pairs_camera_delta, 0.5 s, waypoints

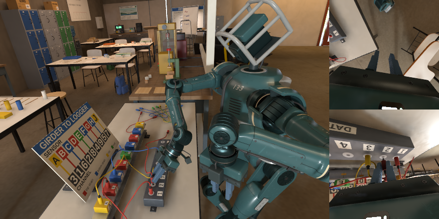R -43 279 818, -54 83 12, 39 37 -84, 13. L 159 225 553, 12 87 48, 74 24 -63, 29. Base. Camera 672, -6 -90 -42

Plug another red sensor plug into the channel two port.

R: position x=+3 y=+18 z=+10 rotation rx=+0.0 ry=-0.1 rz=+0.0 grip=-12 | L: position x=+0 y=+0 z=+0 | base forward=+0 left=+0 turn_left=+0.0
